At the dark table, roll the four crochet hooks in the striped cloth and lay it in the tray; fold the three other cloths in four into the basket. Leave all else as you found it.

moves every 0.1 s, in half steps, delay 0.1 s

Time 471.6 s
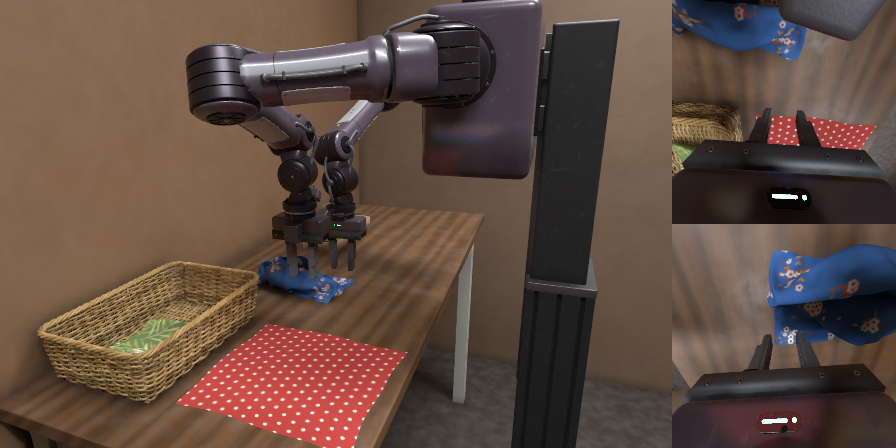C517 R503617526500600500408500539034e534514583 L482604485500600500592500461034e465506420

R497528496500508500500e490510488
R495538493500508500500
R495542493500508500500
R498536495
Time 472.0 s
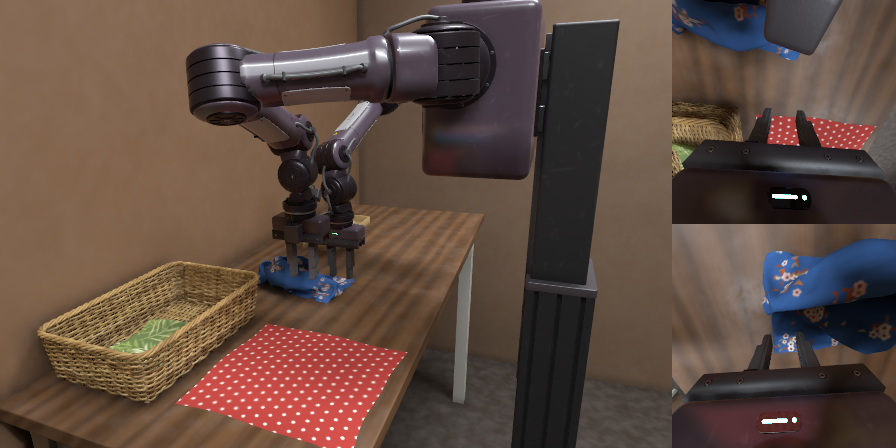C517 R502623525501600500410501543034e532516582 L482604485500600500592500461034e465507420

R501522498
R500514500
R503510499
R503506499499502502497
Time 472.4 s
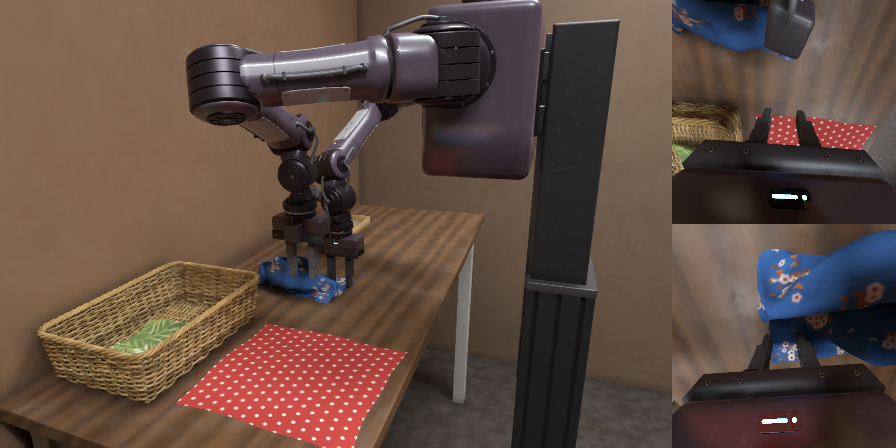C517 R502627525500600500410500545034e532519580 L483604485500600500592500461034e465507420

hold
R503506499500500500500
R503506499501500498509
hold
